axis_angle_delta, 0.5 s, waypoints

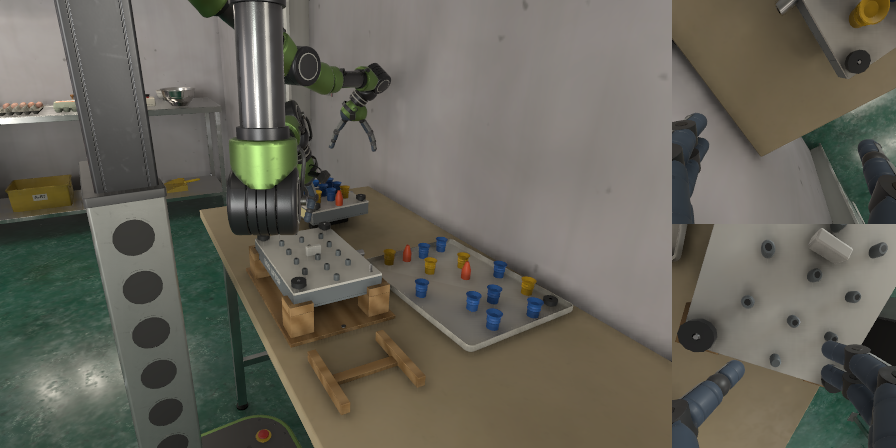R 243 43 141, -15 -8 -99, -89 -42 17, 67, tips 0 -44 146, 12 41 147, -12 40 147. L 647 450 193, 0 0 -100, -77 64 1, 126, tips 0 75 145, 12 -74 147, -12 -74 147. Base. Camera -156 -851 535, 45 80 -38, 87 -49 1

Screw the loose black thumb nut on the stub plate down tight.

right position: 4.7 0.3 -0.6; rotation: 0.28 -0.58 0.76 7.1; gripper: 4.4; thumb: 0.0 1.2 0.0; index: 0.0 -1.2 0.0; middle: 0.0 -1.2 0.0
left position: 0.0 0.0 0.0
base: 0.0 0.0 0.0
